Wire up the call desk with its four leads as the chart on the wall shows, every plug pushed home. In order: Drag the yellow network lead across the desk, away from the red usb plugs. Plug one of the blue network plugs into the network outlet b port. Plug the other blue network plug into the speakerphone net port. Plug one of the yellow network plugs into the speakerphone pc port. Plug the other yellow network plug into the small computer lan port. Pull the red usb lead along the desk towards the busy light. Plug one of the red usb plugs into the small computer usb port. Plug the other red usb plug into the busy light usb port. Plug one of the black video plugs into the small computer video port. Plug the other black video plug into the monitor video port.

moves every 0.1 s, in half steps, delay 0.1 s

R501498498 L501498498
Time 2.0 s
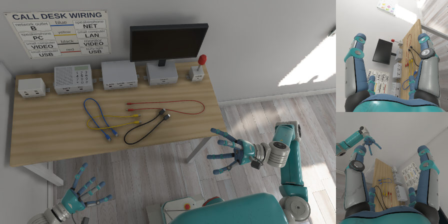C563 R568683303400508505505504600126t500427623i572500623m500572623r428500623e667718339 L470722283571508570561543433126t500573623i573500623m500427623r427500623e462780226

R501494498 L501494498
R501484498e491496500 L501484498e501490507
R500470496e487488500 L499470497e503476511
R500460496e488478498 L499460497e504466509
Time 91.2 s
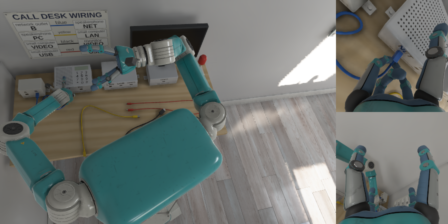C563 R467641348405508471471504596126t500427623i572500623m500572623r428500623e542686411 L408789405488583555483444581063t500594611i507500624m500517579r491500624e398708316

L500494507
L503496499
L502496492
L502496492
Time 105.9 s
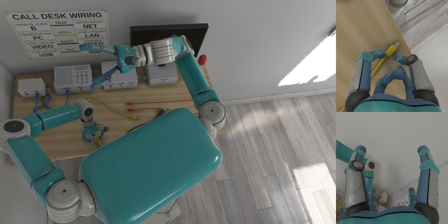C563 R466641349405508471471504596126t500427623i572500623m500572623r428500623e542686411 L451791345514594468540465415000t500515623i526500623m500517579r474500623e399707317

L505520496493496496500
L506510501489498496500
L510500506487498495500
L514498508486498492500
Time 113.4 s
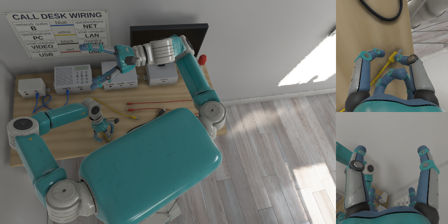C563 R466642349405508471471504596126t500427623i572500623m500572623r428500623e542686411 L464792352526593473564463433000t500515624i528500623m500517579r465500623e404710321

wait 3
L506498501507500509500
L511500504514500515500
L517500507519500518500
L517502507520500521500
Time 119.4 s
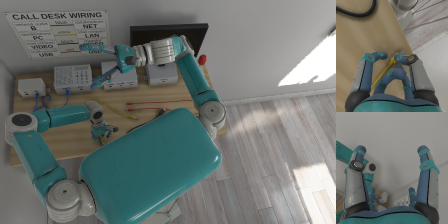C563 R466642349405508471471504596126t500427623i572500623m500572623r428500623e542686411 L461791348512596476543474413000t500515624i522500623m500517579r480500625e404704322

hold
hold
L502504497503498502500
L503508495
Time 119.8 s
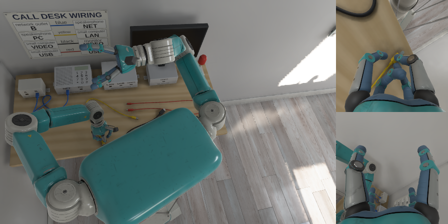C563 R466642349405508471471504596126t500427623i572500623m500572623r428500623e542686411 L461791348512596476543474413000t500515624i521500623m500517579r487500623e404704322

L503508495502498501500
L499504495
L494502494r499500500
L492502493r498500501
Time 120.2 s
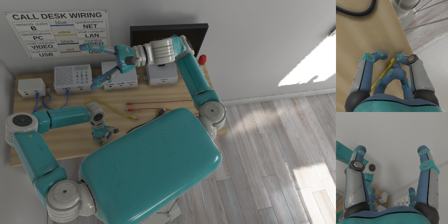C563 R466641349405508471471504596126t500427623i572500623m500572623r428500623e542686411 L461792347511597478544476413000t500515624i521500623m500517579r488500623e404705322

L491500495r495500503
L491500495r491500504
Lr488500505
Lr487500505
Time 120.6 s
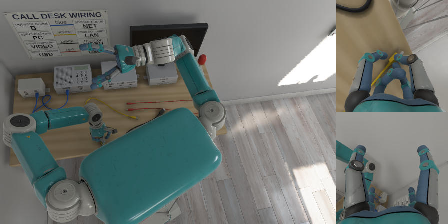C563 R466641349405508471471504596126t500427623i572500623m500572623r428500623e542686411 L459792347511597478544476413000t500515624i521500623m500517579r489500622e402705321

Lt500499499r496500502
Lt500498498r504500498
Lt500497498r508500497
L498498496t500499500r507500497
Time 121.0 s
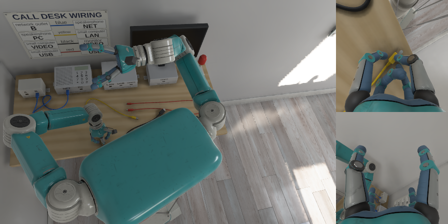C563 R466642349405508471471504596126t500427623i572500623m500572623r428500623e542686411 L459793346511597478544476414000t500514623i521500623m500517579r479500626e402705321

L493496496498500499500t500501501
L491498495493500496500
L490502497485500494500
L492504498478500490500
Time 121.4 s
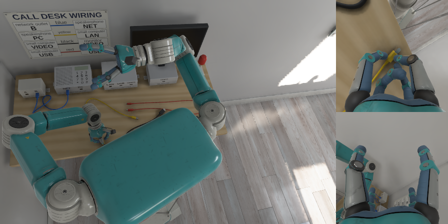C563 R466641349405508471471504596126t500427623i572500623m500572623r428500623e542686411 L457793346512596476544473414000t500514623i521500623m500517579r486500624e402705320

L494504499477500489500
L494506499478500487500
L494506499478500487500r501500500
L498506499478500490500
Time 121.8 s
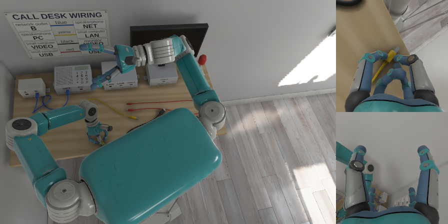C563 R466642349405508471471504596126t500427623i572500623m500572623r428500623e542686411 L456794345520590460541456420000t500514623i521500623m500517579r486500623e403710320

L500506500482500492500t500501501
L501504498490500494500
hold
Lt500499499
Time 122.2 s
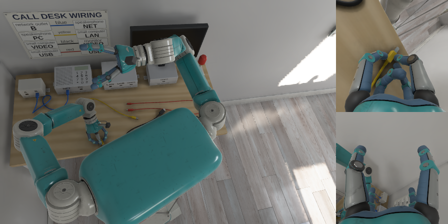C563 R466641349405508471471504596126t500427623i572500623m500572623r428500623e542686411 L455795345526582449537442427000t500516623i522500623m500517579r487500623e406715321

Lt500497498
Lt500495497
L499490497505498503500t500494497
L499480497508496507500t500493497
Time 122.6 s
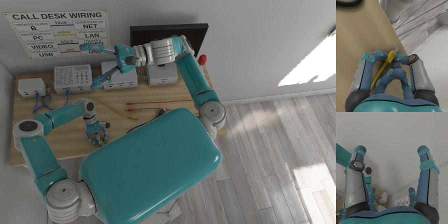C563 R466641349405508471471504596126t500427623i572500623m500572623r428500623e542686411 L456795345527582449537442427000t500516623i522500623m500517579r487500623e406715321

L499478497513490510500t500498500e478466494
L500482496517486510500t500503502
L499484495516486509500t500505503
L500488496512490507500
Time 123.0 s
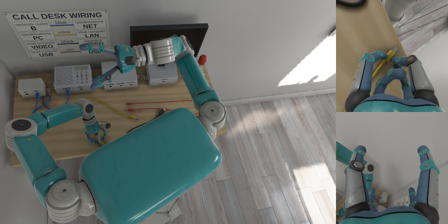C563 R466642349405508471471504596126t500427623i572500623m500572623r428500623e542686411 L455792345524587458545452425000t500511621i522500623m500517579r487500623e402709319

L501492498507494504500
Lt500501500
hold
hold
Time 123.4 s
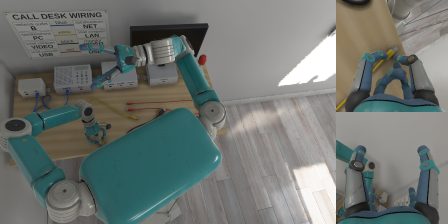C563 R466642349405508471471504596126t500427623i572500623m500572623r428500623e542686411 L455791345524590464551457425000t500515623i522500623m500517579r487500623e400706318

Li492500500r492500500
hold
hold
Lr496500500
hold
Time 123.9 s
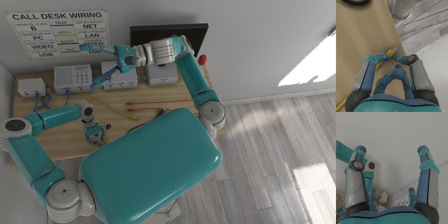C563 R466642349405508471471504596126t500427623i572500623m500572623r428500623e542686411 L455791344524590464550457425000t500515623i515500624m500517579r480500623e400706318

hold
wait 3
L503500499502508501500
L503502499502516501500
L503504499502516501500
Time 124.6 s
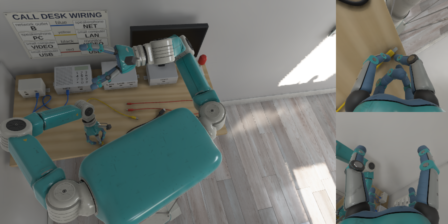C563 R466642349405508471471504596126t500427623i572500623m500572623r428500623e542686411 L455791344522591464547458423000t500515623i514500623m500517579r479500623e400706318

L501504498502510501500
L503502499
L504502500500502500500
L506500501
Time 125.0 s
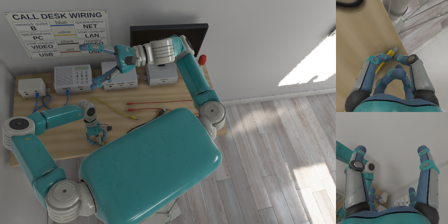C563 R466641349405508471471504596126t500427623i572500623m500572623r428500623e542686411 L456792345519591463542458420000t500515623i513500623m500517579r479500623e402707319

L508498502
L508498502i503500502
L508500502i505500502
Li506500503
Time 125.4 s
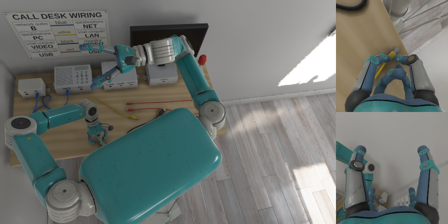C563 R466642349405508471471504596126t500427623i572500623m500572623r428500623e542686411 L457792345519591463542458419000t500515623i512500623m500517579r479500623e403707320

Li507500502
Li501500500
Li497500499
Lt500502500i508500499
Li511500499
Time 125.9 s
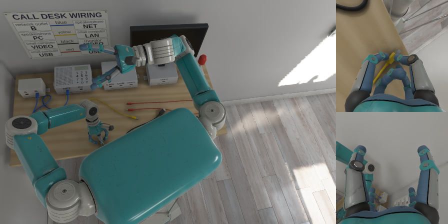C563 R466642349405508471471504596126t500427623i572500623m500572623r428500623e542686411 L457793346519591463542458419000t500515623i517500624m500517579r479500623e403708321

hold
hold
hold
hold
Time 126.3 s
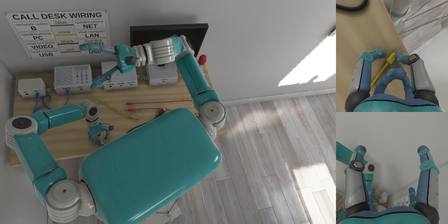C563 R466642349405508471471504596126t500427623i572500623m500572623r428500623e542686411 L457793346519591463542458419000t500517623i526500623m500517579r479500623e403708321

hold
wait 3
L498496499508506502500
L495496497513512505500
L494494494518516508500
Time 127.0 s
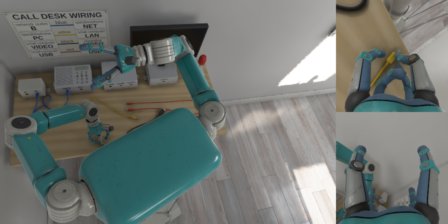C563 R466642349405508471471504596126t500427623i572500623m500572623r428500623e542686411 L457793346517592466540462417000t500517623i528500624m500517579r479500623e403707320

L493494496523516509500
L493498496523516509500
L494502494520516509500
L498504496518512508500
